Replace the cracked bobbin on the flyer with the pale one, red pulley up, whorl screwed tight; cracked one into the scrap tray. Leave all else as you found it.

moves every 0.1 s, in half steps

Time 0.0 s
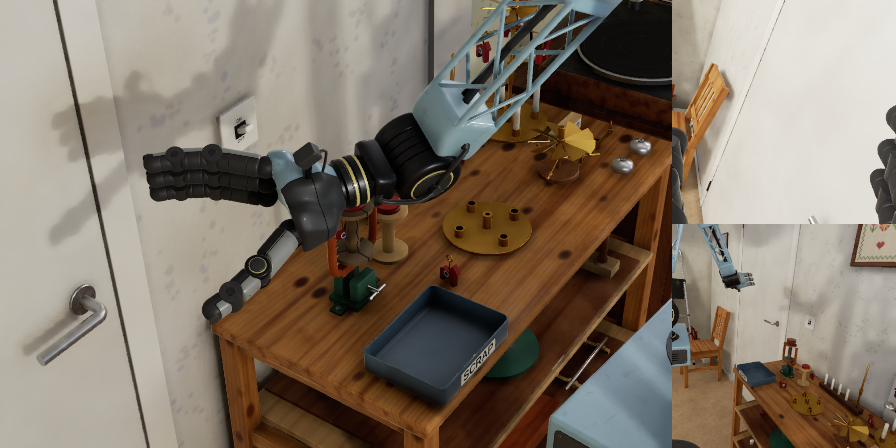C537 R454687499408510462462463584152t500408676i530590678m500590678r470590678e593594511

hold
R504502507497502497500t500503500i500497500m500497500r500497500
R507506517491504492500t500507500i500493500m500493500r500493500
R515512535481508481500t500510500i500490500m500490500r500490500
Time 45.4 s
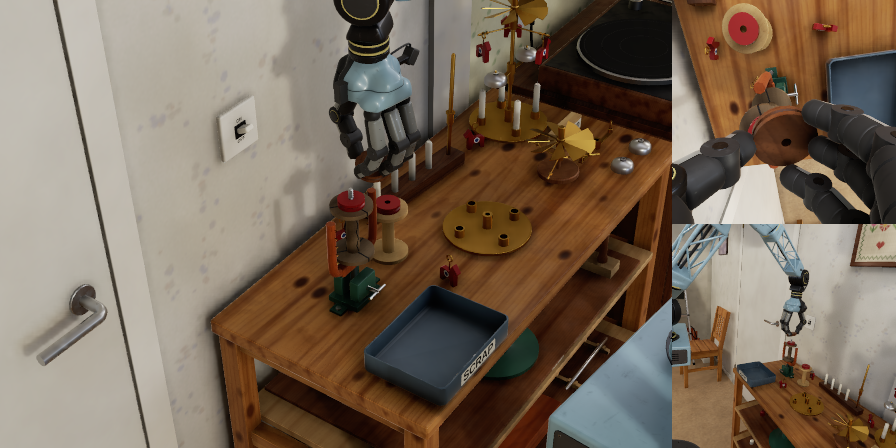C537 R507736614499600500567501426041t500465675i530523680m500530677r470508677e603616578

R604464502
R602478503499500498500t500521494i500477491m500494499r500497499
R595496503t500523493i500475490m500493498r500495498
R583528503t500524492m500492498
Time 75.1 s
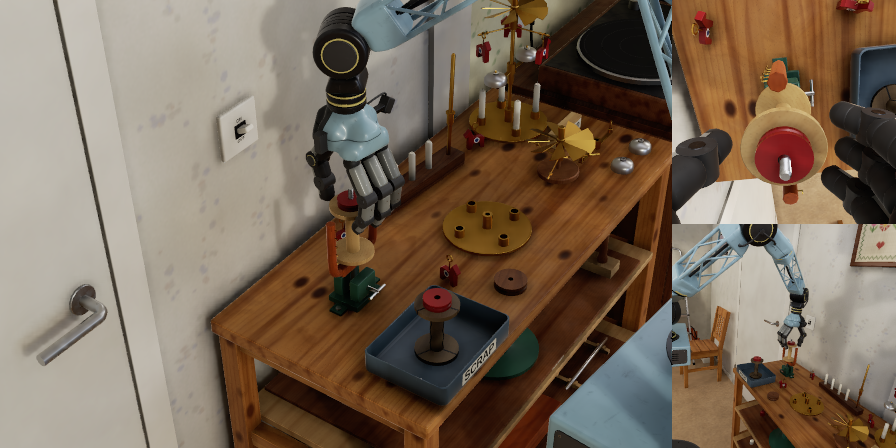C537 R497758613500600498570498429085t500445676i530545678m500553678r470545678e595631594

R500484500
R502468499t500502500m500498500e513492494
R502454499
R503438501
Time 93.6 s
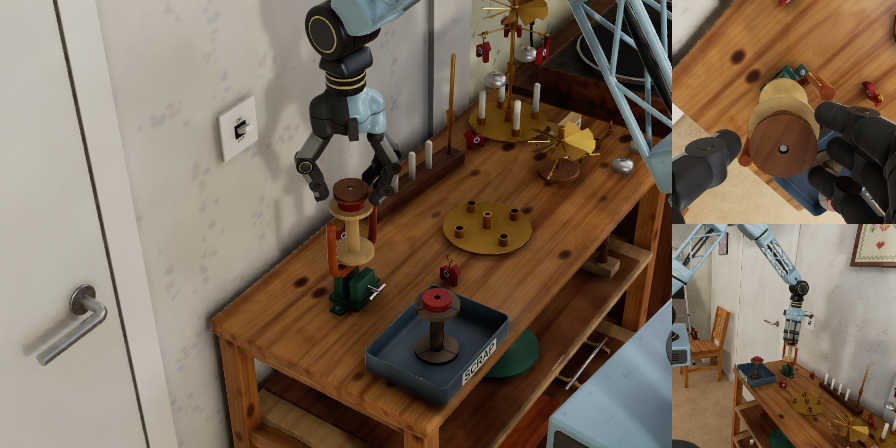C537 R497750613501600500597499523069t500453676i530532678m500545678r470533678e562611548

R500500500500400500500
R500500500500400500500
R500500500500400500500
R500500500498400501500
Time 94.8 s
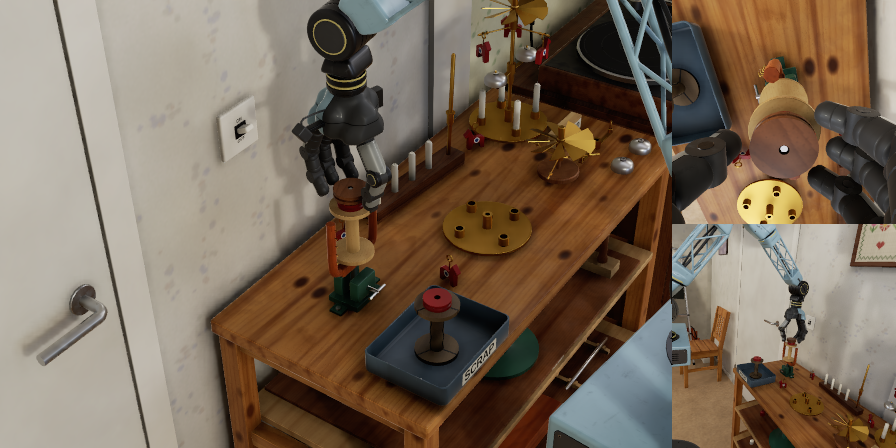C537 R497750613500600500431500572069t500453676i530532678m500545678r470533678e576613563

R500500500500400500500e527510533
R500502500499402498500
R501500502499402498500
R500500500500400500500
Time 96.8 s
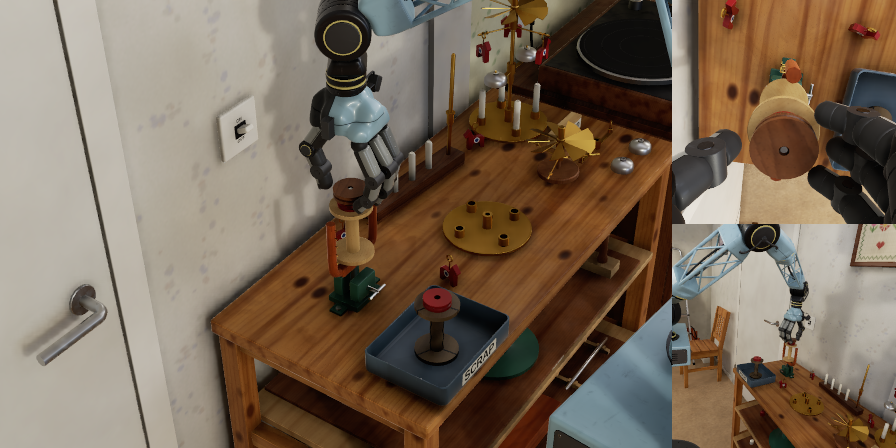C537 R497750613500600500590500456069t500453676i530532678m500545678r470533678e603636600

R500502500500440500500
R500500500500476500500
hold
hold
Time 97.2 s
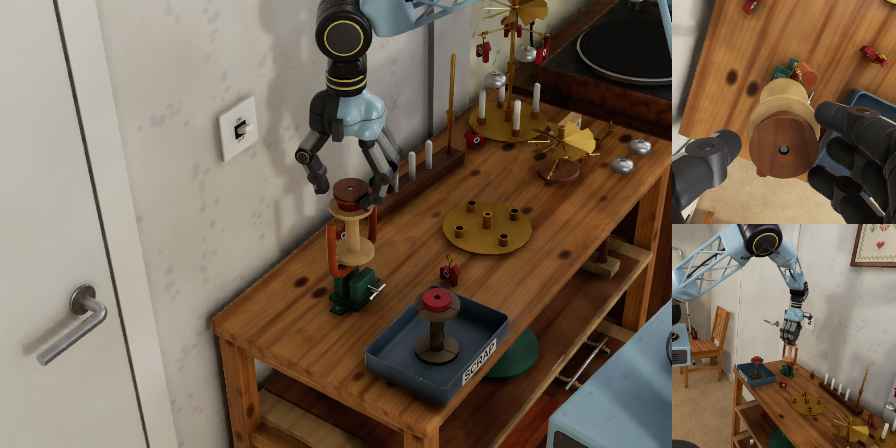C537 R497750613500600500596500474069t500453676i530532678m500545678r470533678e605640603

hold
Rt500515500i500494502m500490501r500494502
R500500500
Rt500512500i500493501m500490500r500493501
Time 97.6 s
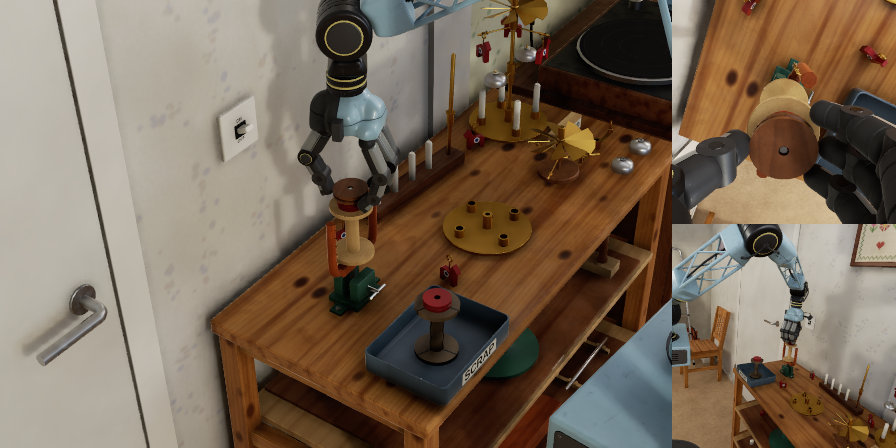C537 R497750613500600500596500473052t500462676i530528680m500538678r470528680e605640603

Rt500508500i500490500m500492500r500490500
Rt500512499i500490499m500489499r500490499
Rt500516498i500490499m500488499r500490499
Rt500519496i500489498m500486498r500489498
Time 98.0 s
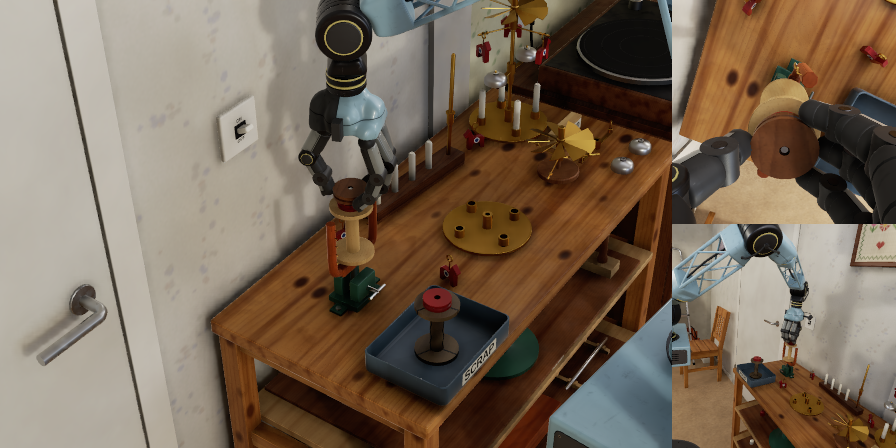C537 R497750613500600500596500473050t500463677i530520679m500536679r470522680e605640603

Rt500522494i500488497m500485497r500489497
Rt500525492i500486495r500489497
Rt500526492i500485495
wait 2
R502502499500538500500t500503499i500493499m500497499r500495498
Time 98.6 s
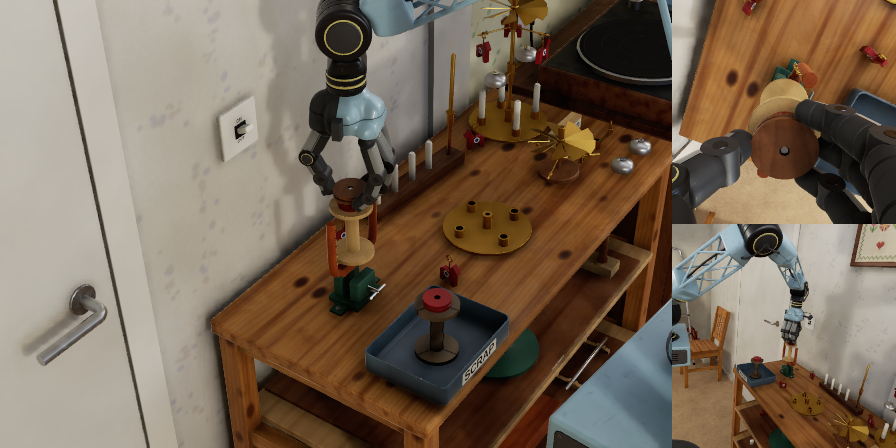C537 R497750613500600500596500472049t500464677i530517679m500536679r470521680e605640603

R502502499500578500500i500492499
R501502497500600500500t500503499i500491499
R499500498500600500500t500503499i500490498m500498499e478460463
R500500500500600500500t500513496i500492496m500494498r500492497
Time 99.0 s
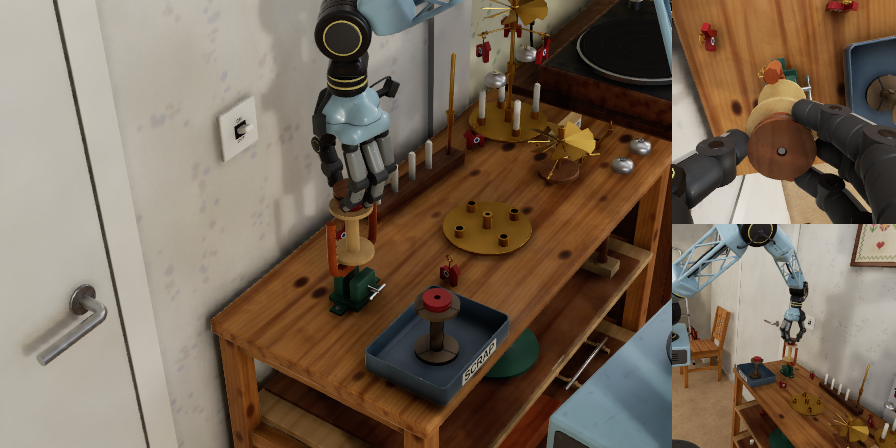C537 R497750613500600500558500418051t500460677i530514680m500535679r470520679e601632596

R498502501500600500500t500523493i500488494m500489497r500487495
R498500501500600500500t500531489i500484492m500485496r500483493
R498500501501600502500t500530490i500484493
R499500498501602502500e474470460
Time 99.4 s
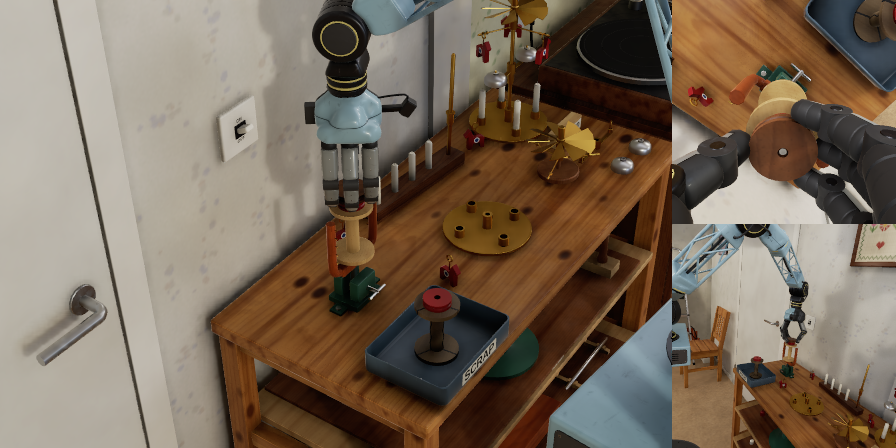C537 R497751613500600500492500400049t500462676i530514679m500534678r470520679e595625588

R499498498500602500500r500483494
R497498499500600500500t500529491
R497498499502598499500
R499498498502600499500
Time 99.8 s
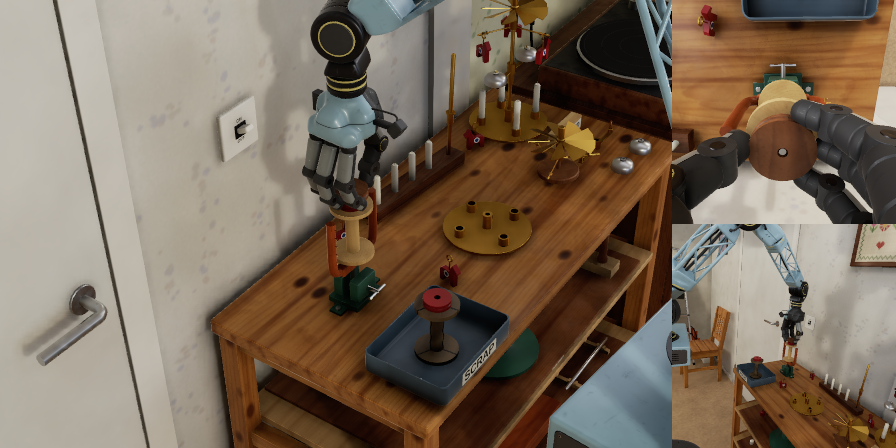C537 R497751613500600500429500429049t500462676i530514679m500534678r470519679e589620580

R500498500500600500500
R500498500500600500500e475482468
R500498500500600500500
R499498498500600500500
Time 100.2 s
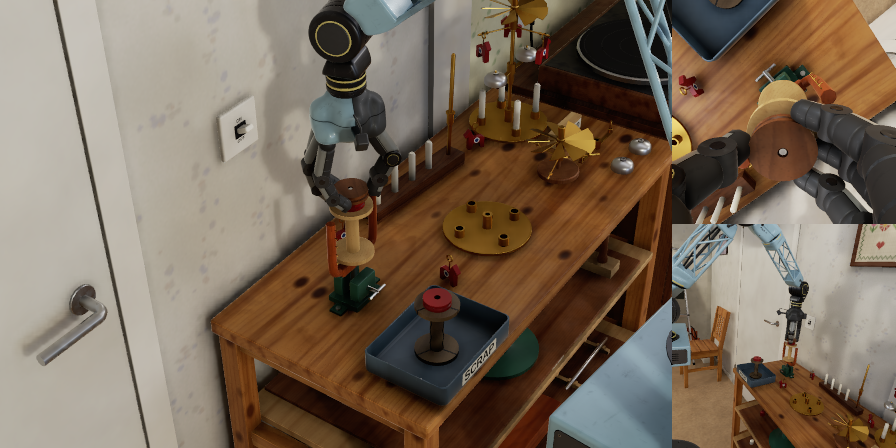C537 R496751613500600500400500492049t500462676i530514679m500534678r470520679e584616573

R499498498500600500500
R499498498500600500500
R499498498500600500500
R499498498500600500500e476492472
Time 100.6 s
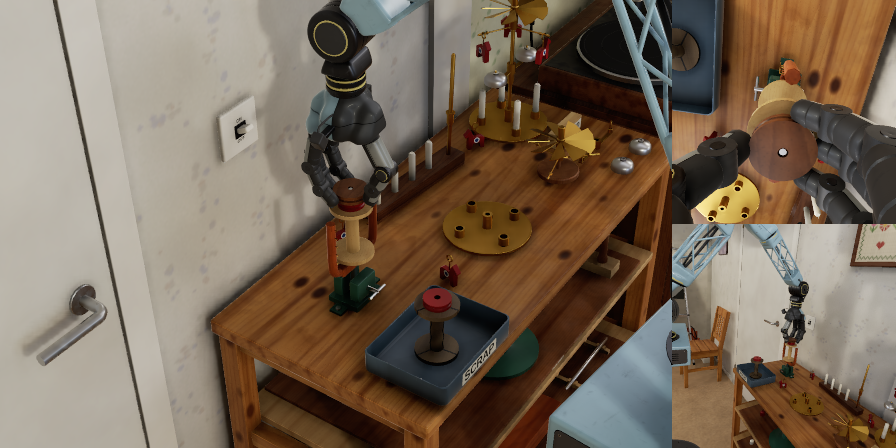C537 R496751613499600500414499551049t500462676i530514679m500535678r470520679e578614566

R499498498499600498500
R499498498499600498500
R499498498500600500500
R499498498500600500500
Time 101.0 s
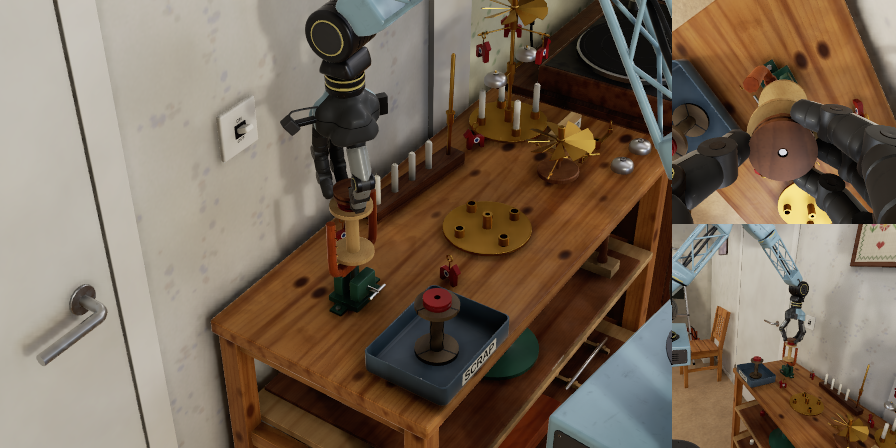C537 R496751613500600500475500597049t500463676i530514679m500535678r470520679e573612561

R499498498500600500500
R499498498500600500500
R499498498500600500500e483498478
R499498498498600501500
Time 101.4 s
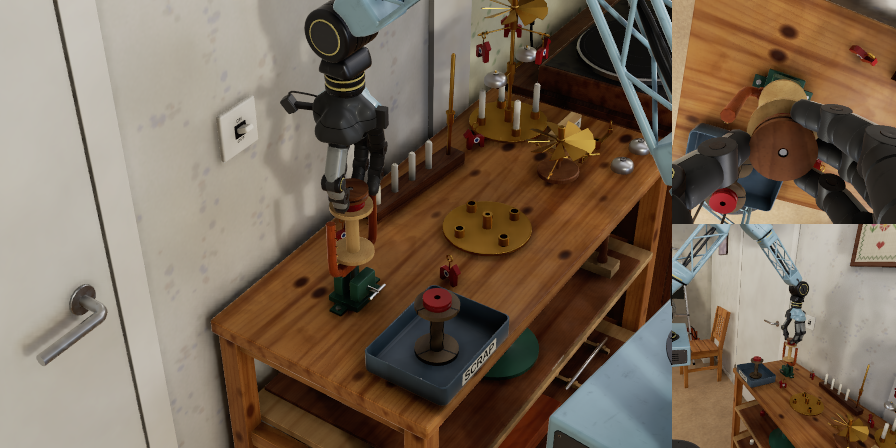C537 R496751614500600500536500593049t500463676i530514679m500535678r470520679e568612555

R499498498498600501500
R499498496500600500500
R499498496500598500500
R499498496500598500500
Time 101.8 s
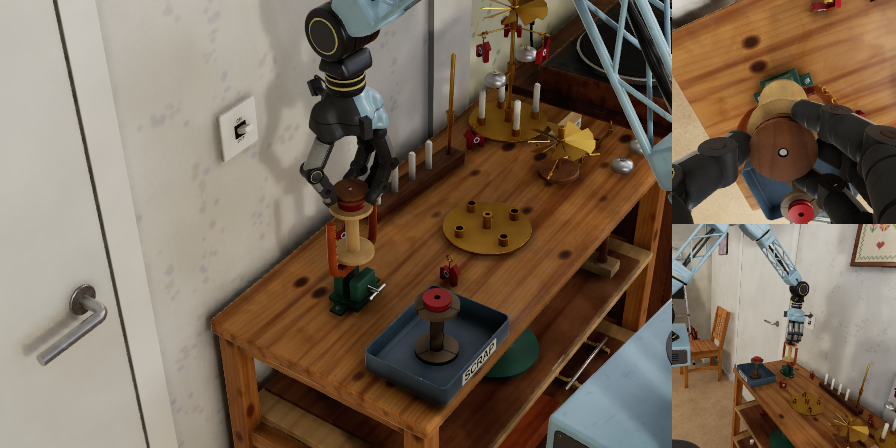C537 R497751614500600500591500541049t500463676i530514679m500535678r470520679e564612551

R499498496501600502500r500482493
R499498496501600502500
R499498496500600500500
R499498496500600500500e479502480
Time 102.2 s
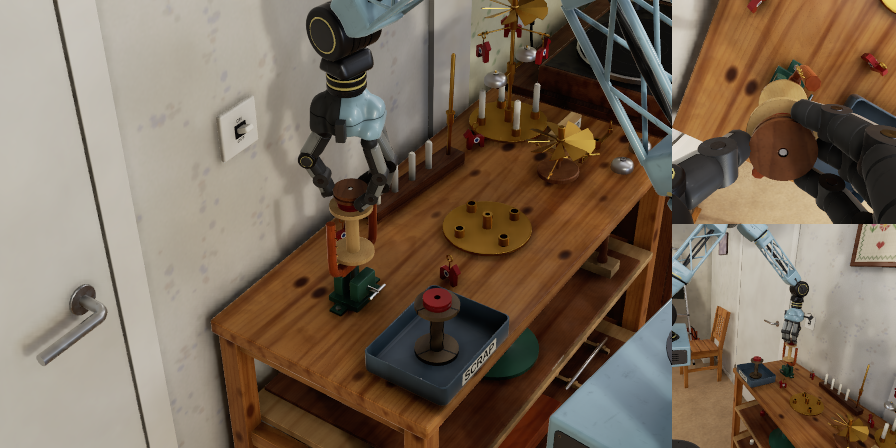C537 R497751614501600500596499472049t500463676i530514679m500535678r470520679e559612545

R499498496500594500500
R499498496501560502500
R497498497500524500500
hold
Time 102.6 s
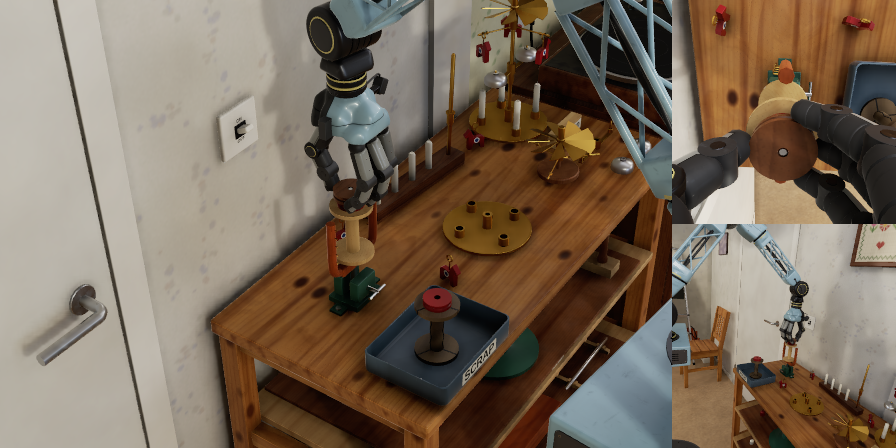C537 R497751614501600500580499440049t500463676i530514679m500535678r470520679e556612543

hold
Rt500502499i500508500m500509500r500508500
Rt500484500i500506499m500512500r500507499
Rt500480499i500507498m500512500
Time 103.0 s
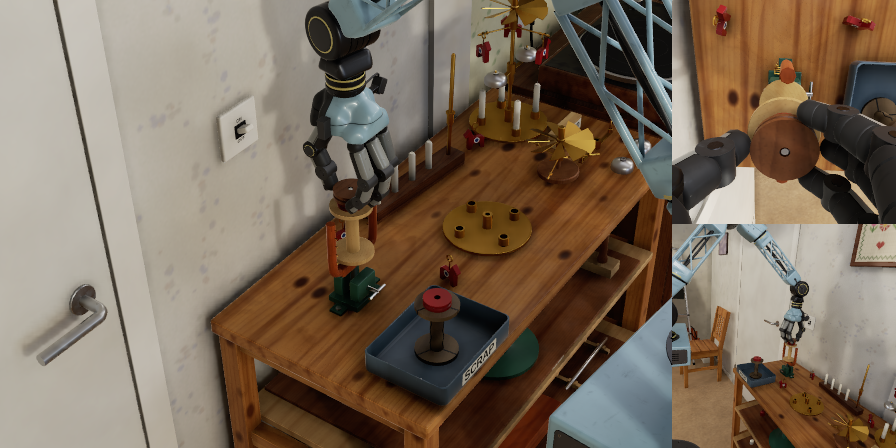C537 R497751614500600500580500440062t500457676i530520678m500543678r470525678e556612543

Rt500480499i500506499r500507499
Rt500496500i500507499m500500501r500508501
Rt500506501i500509500m500497500r500505501
R502500499500500500500t500509501i500511501m500496500
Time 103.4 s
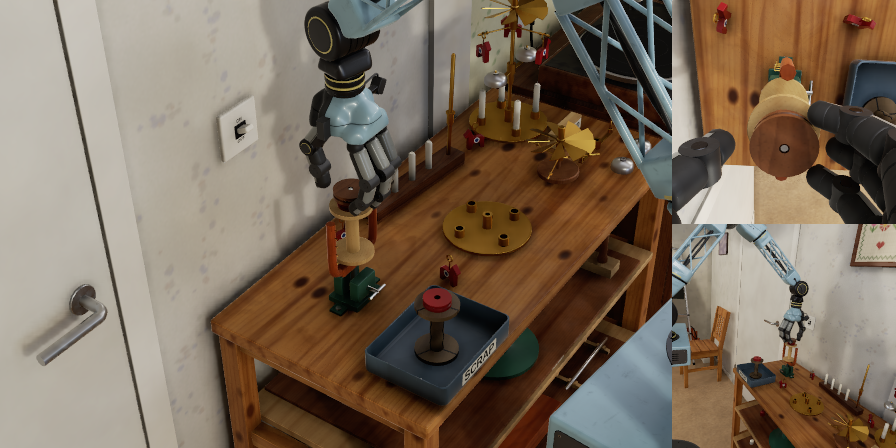C537 R496751613500600500580500440072t500449676i530529677m500545678r470532679e556612542

Ri500508501
Rt500503500i500503501m500499500
Rm500501500
Ri500499500m500501500r500500499
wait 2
R500500500500462500500
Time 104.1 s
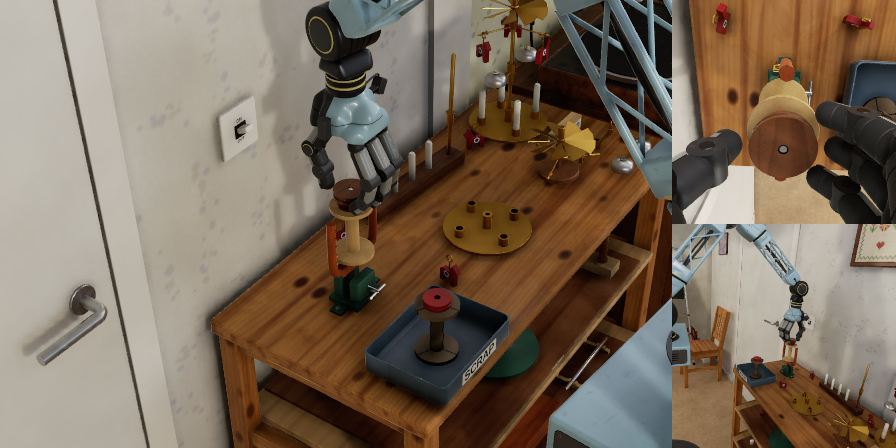C537 R497751613500600500580500440067t500453676i530533678m500544678r470532678e557612542

R500500500500422500500
R501500502500402500500
R501500502500400500500
R500500500500400500500
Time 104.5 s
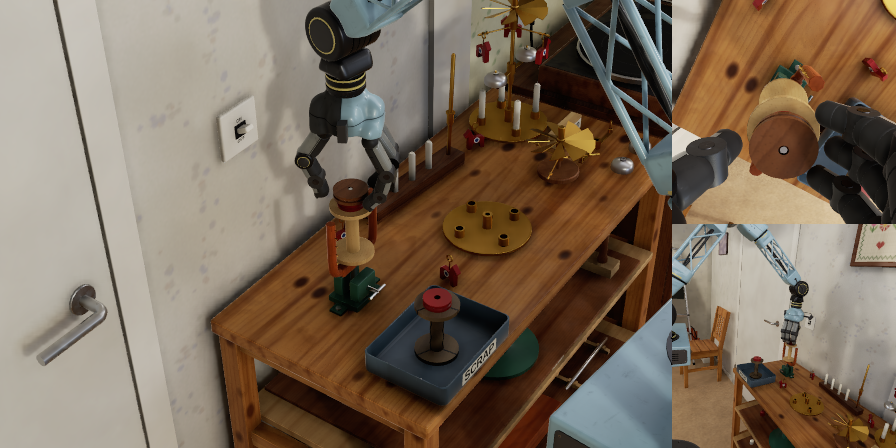C537 R497751613500600500600500496067t500453676i530533678m500544678r470532678e560612546

R500500500500400500500
R500500500500402500500e528500529
R500500500500402500500
R500500500500402500500
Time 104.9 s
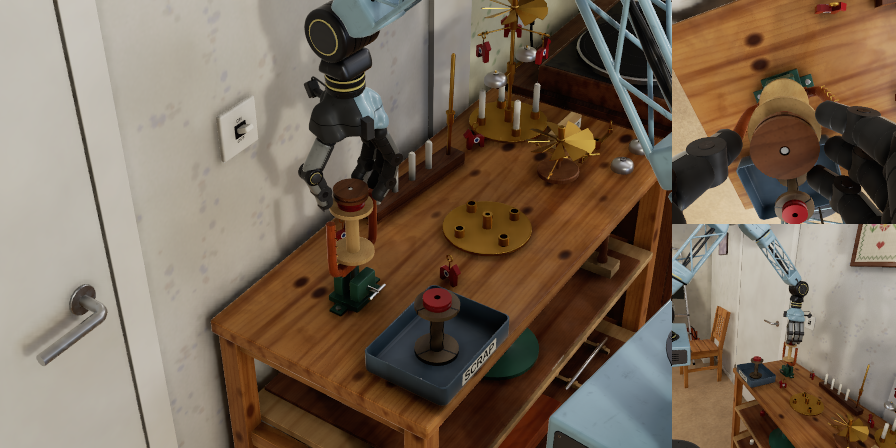C537 R497751613501600500579499561067t500453676i530533678m500544678r470532678e565611552

R500500500498400501500
R500500500498400501500
R503500501500402500500
R502500499500402500500
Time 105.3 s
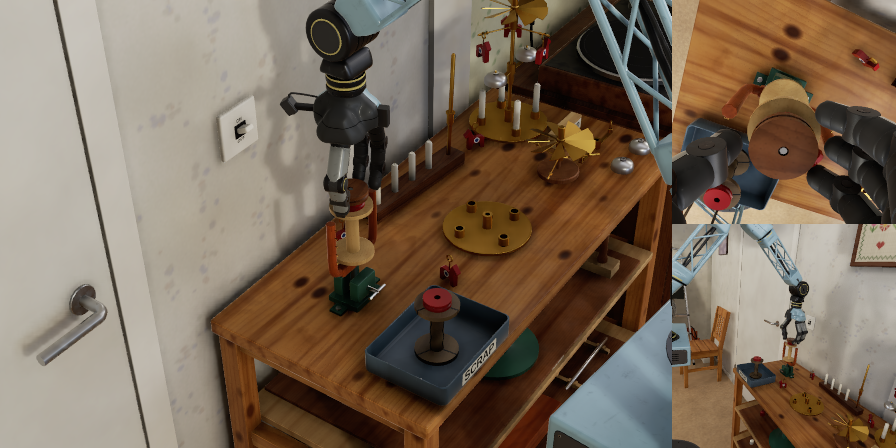C537 R497751614500600500522500598067t500453676i530533678m500544678r470532678e570612556

R499500498500400500500
R500500500500400500500e527506531
R500500500500402500500
R500498500500402500500
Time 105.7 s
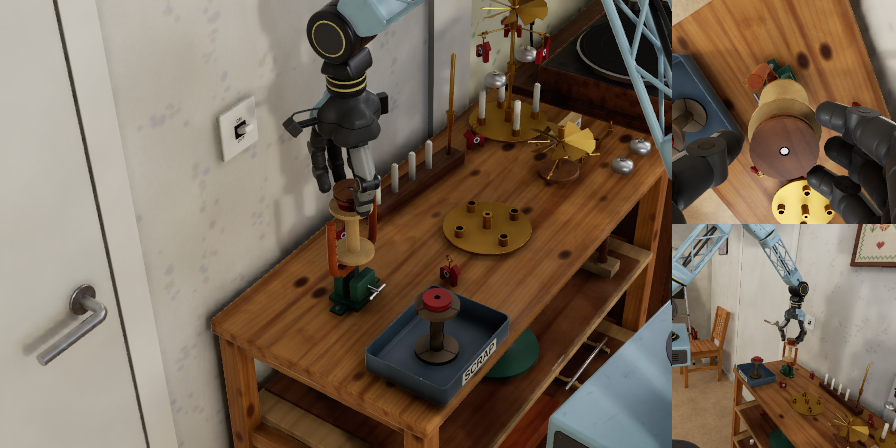C537 R497751613500600500462500593067t500453676i530533678m500544678r470532678e575613562

R500498500500402500500
R500500500500400500500
R503500501499400498500
R501502502499400498500e527512538
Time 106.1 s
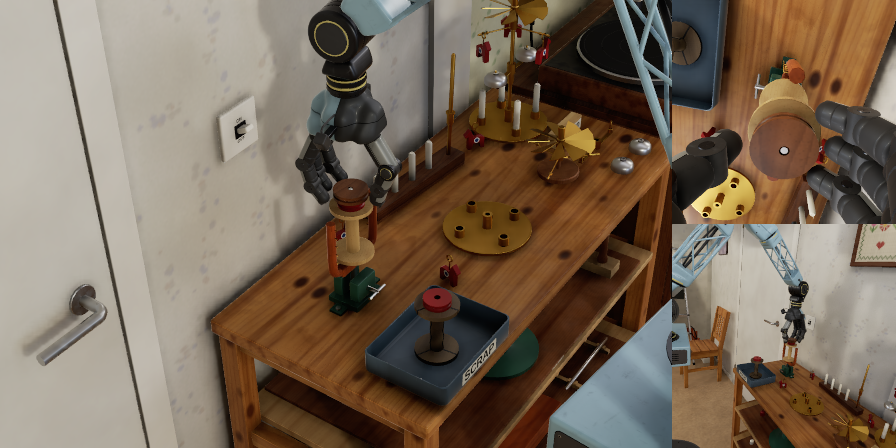C537 R497751613500600500408500539067t500453676i530533678m500544678r470532678e579614567

R500500500500402500500
R500500500500402500500
R500500500500402500500
R498500501500400500500
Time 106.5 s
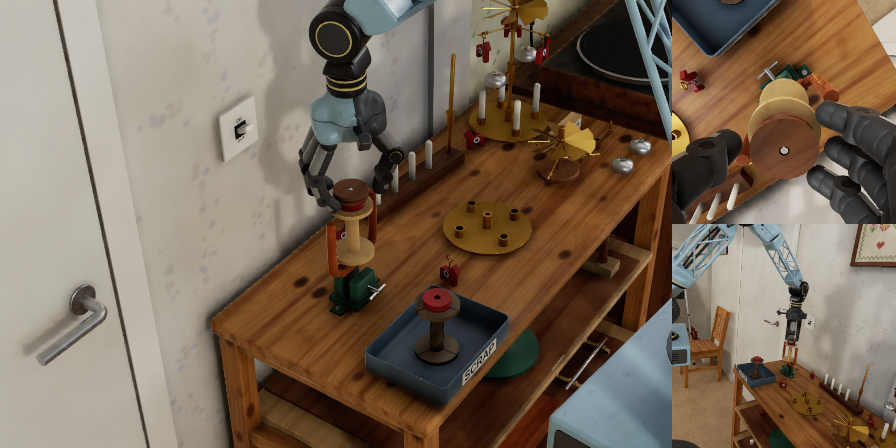C537 R497751613500600500404500471067t500453676i530533678m500544678r470532678e585617574

R500500500500400500500e531522538
R502500499500402500500
R500500500499402498500
R500500500499402498500
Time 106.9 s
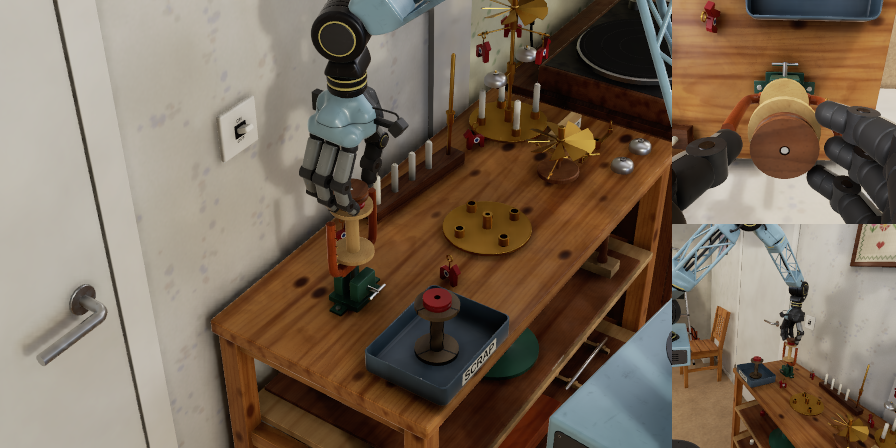C537 R497751613500600500445500417067t500453676i530533678m500544678r470532678e591621581

R500500500500400500500
R503502501500400500500e531530543
R502500499500400500500
R498502501500402500500
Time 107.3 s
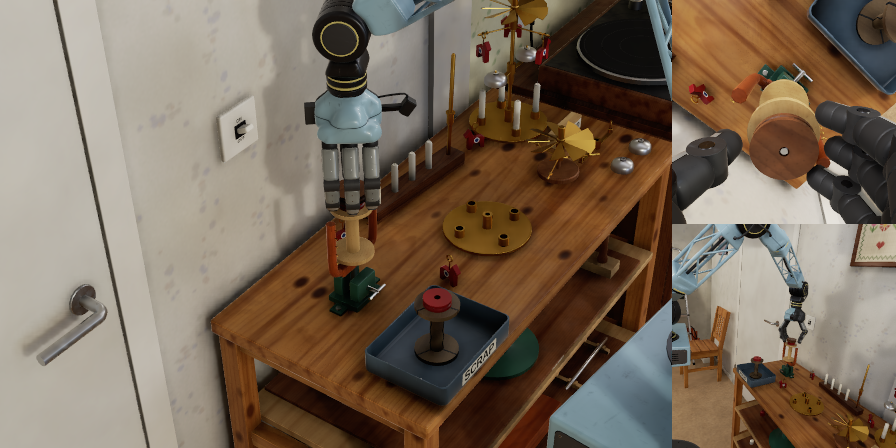C537 R497751613500600500512500401067t500453676i530533678m500544678r470532678e596627590

R500500500500402500500
R500500500500402500500e527540544
R501500502500402500500
R501502502500402500500
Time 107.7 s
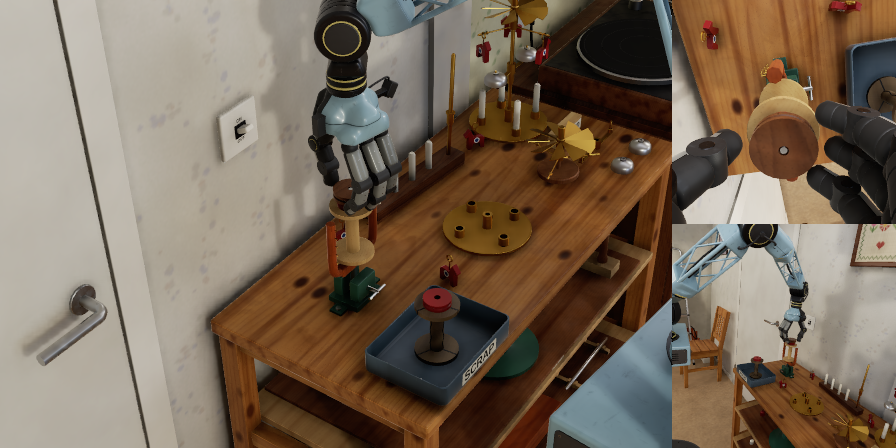C537 R497751613500600500572500431067t500453676i530533678m500544678r470532678e602634598

R499500498500406500500
R499500498500438500500
hold
hold
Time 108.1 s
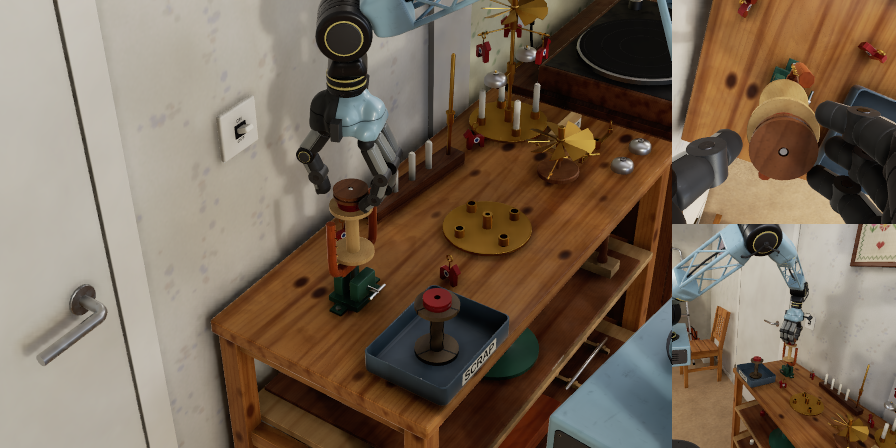C537 R497751613500600500595500469067t500453676i530533678m500544678r470532678e604639602

hold
hold
Rt500514500i500493501m500489500r500493502
hold
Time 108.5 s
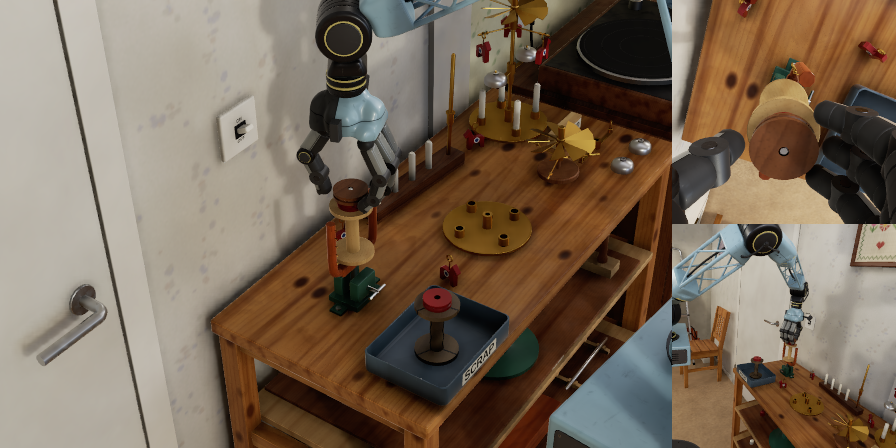C537 R497751613500600500595500469057t500459676i530530679m500539678r470529679e604639602

Ri500492501m500489500r500492501
Rt500508499i500491500m500492500r500490499
Rt500511498i500490499m500488498r500489498
Rt500515497i500490499m500486498r500490499
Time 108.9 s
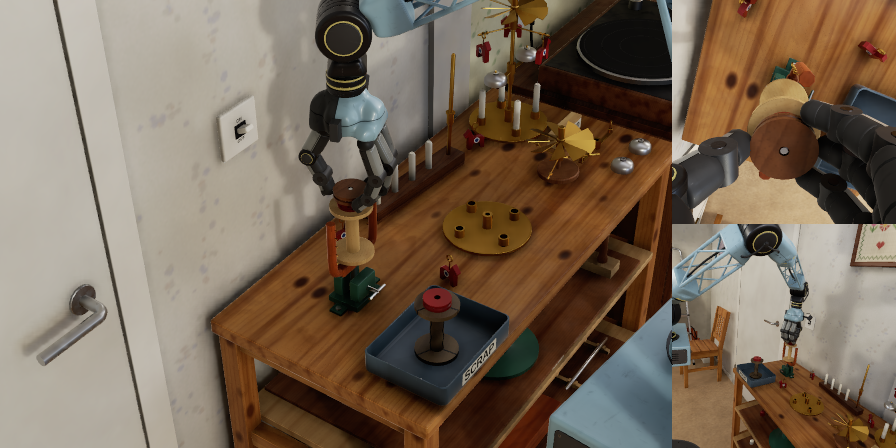C537 R497751613500600500595500469050t500462677i530521679m500536679r470521679e604639602

Rt500520495i500490498m500485496r500489497
Rt500523494i500488497r500487497
Rt500525493i500487496r500486495
Rt500526492i500486495r500485495
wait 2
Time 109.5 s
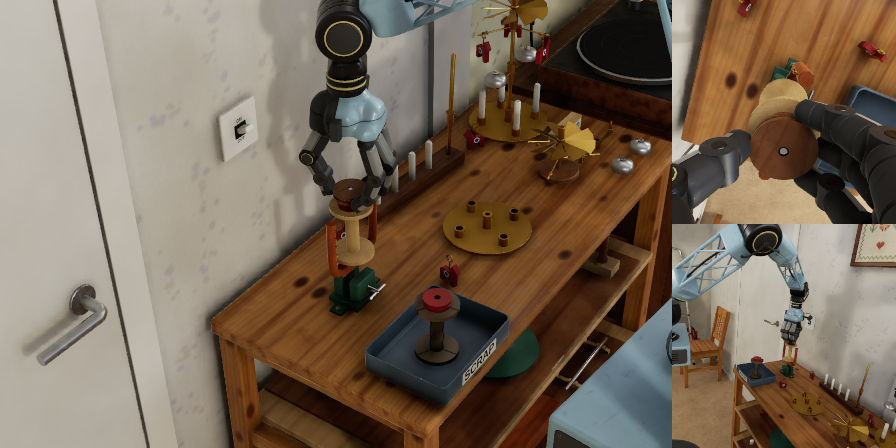C537 R497751613500600500595500469049t500463677i530517679m500535679r470520680e604639602

R500500500500538500500t500502499i500494499m500498499r500496498e494488489
R500500500500576500500i500492499
R499500498502598499500t500502499
R499500498500600500500t500502500i500491499m500499500r500496499
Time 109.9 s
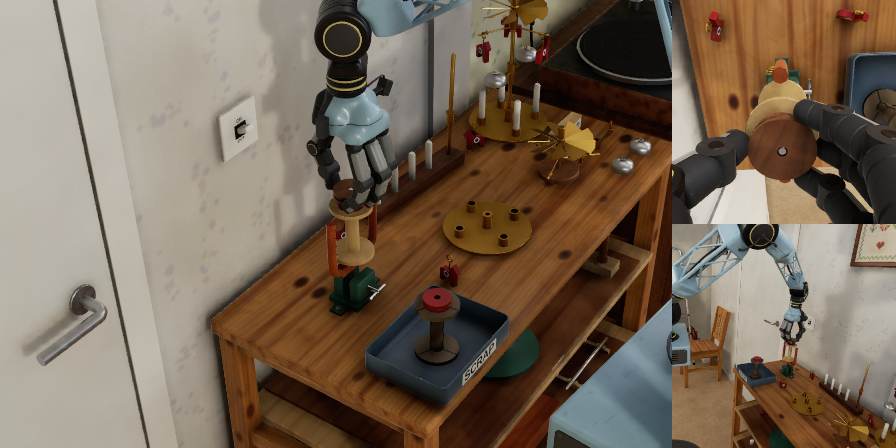C537 R497751613500600500568500427052t500460676i530516680m500535678r470520679e601634598

R497500499500602500500t500502499i500495498e477462461
R498500501501602502500t500512497i500491496m500494499r500492497
R498500501501600502500t500523494i500487494m500489498r500487495
R497500499500600500500t500529491i500483493m500486497r500483494
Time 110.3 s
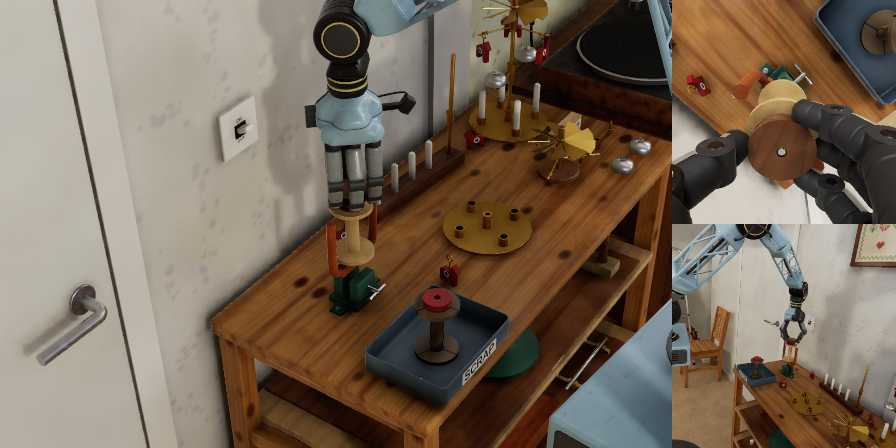C537 R497751613500600500505500400049t500461676i530515679m500534678r470519679e597627590

R498500501500600500500r500484494
R498498501500600500500m500487496
R498498501501600502500e473474462
R498498501500600500500
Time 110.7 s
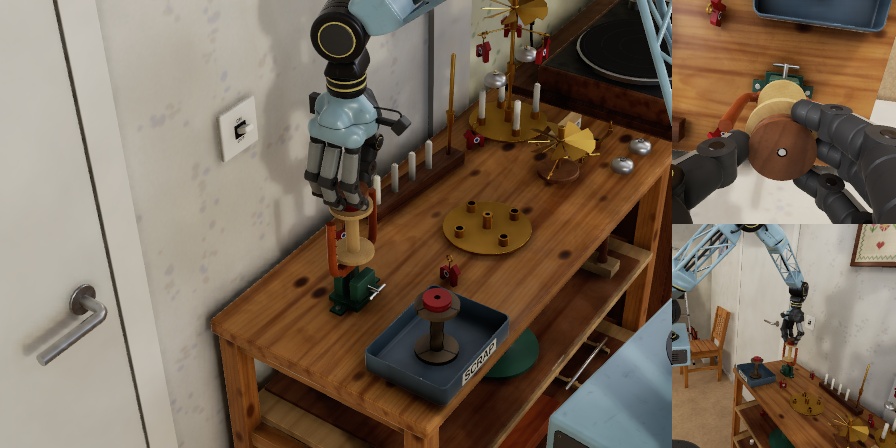C537 R497751613500600499439499421049t500462676i530514679m500534678r470519679e590621582

R498498501502600499500
R498498501502598499500
R498498501501598502500e474484466
R498498501500600500500
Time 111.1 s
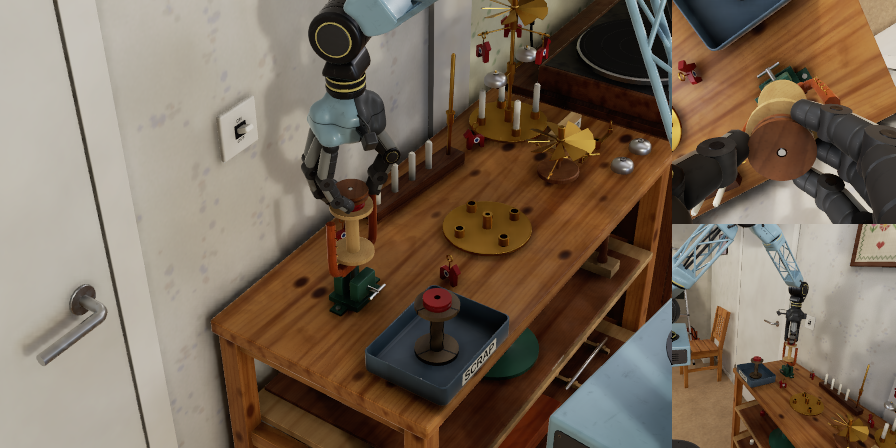C537 R496751613500600500403499478049t500462676i530514679m500534678r470519679e585617574

R498498501500600500500
R498498501502600499500
R500498500500600500500
R500498500500600500500e479490473
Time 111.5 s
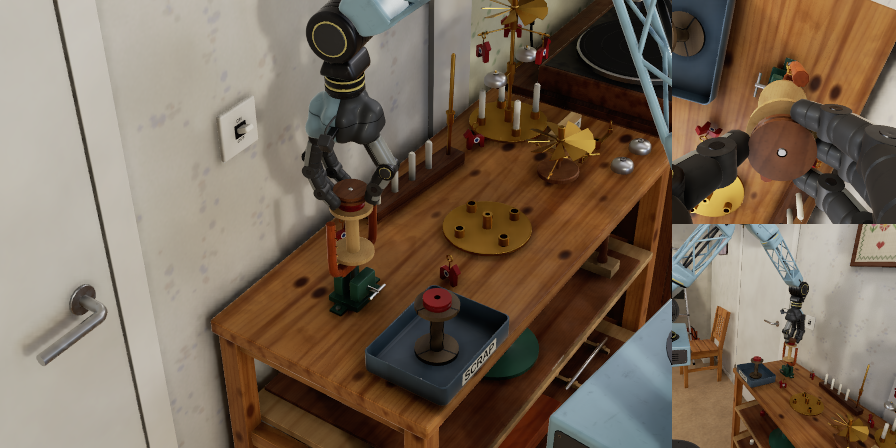C537 R496751613500600500408500538049t500462676i530514679m500534678r470519679e579614568

R500498500500598500500
R500498500500598500500
R500498500500600500500
R499498498500600500500
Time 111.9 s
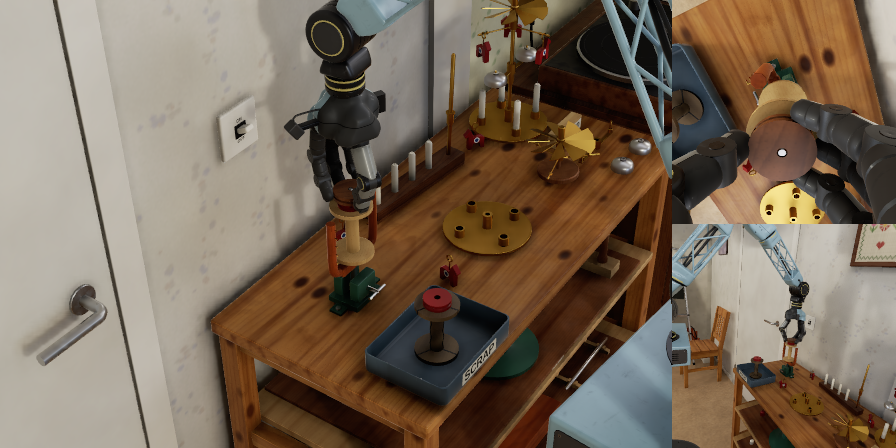C537 R496751614500600500461500592049t500462676i530514679m500534678r470519679e574613562

R499498498500600500500
R499498498500598500500
R499498498500598500500
R499498498500600500500e480498477
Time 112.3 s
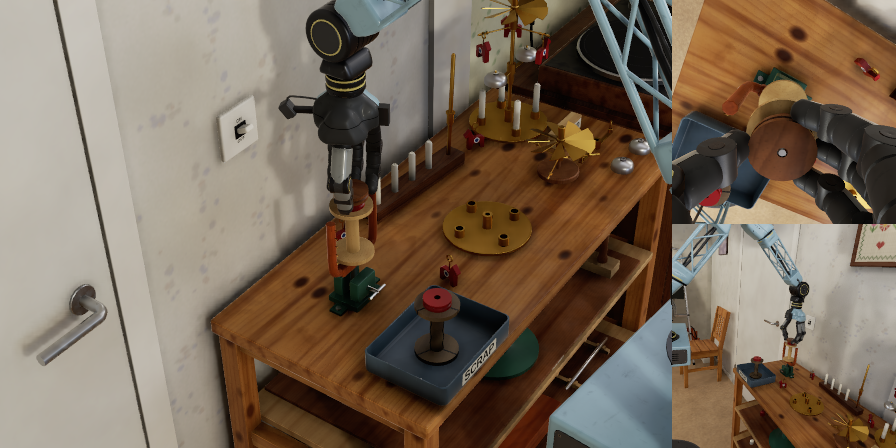C537 R496751614500600500529500596049t500462676i530514679m500534678r470519679e569612557

R499498498500600500500
R499498498500600500500
R499498498500598500500
R499498498500598500500
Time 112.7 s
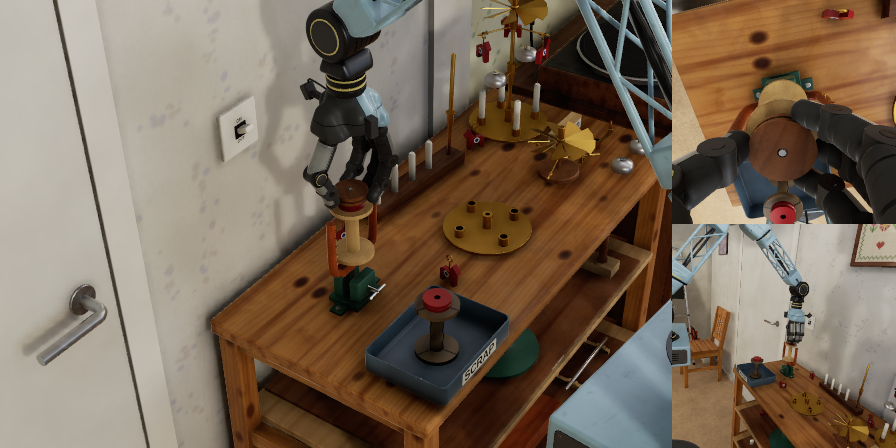C537 R497751614500600500584500555049t500462676i530514679m500534678r470519679e565612552

R499498496500600500500
R499498496500600500500
R499498496500600500500
R499498496500598500500e481500479
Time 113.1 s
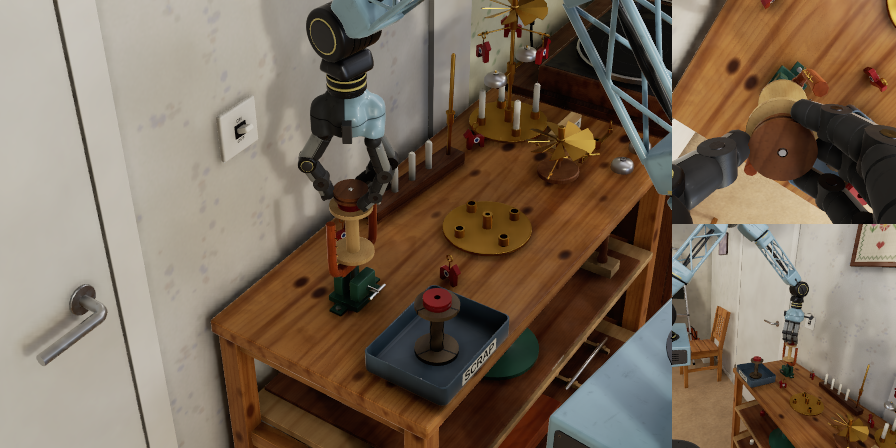C537 R497751614500600500599500488049t500462676i530514679m500534678r470519679e560612546

R499498496500598500500
R497498497500592500500
R497498497500562500500
hold
